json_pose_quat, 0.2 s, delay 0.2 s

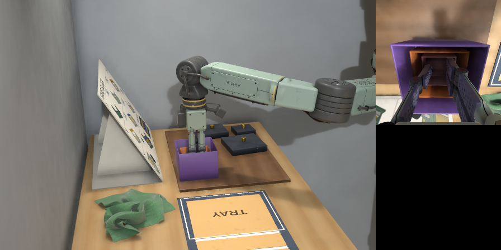R 805 90 55, 0 0 -100, -11 99 0, 29. Base. Camera 835 1383 620, -1 -94 -34, -100 2 -4
{"arm": {"position": [0.805, 0.090, 0.055], "rotation": [0.001, -0.055, 0.998, -0.002], "gripper": 0.029}, "base": [0.000, 0.000, 0.000]}

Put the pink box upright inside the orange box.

{"arm": {"position": [0.805, 0.090, 0.051], "rotation": [-0.002, -0.055, 0.998, 0.000], "gripper": 0.019}}
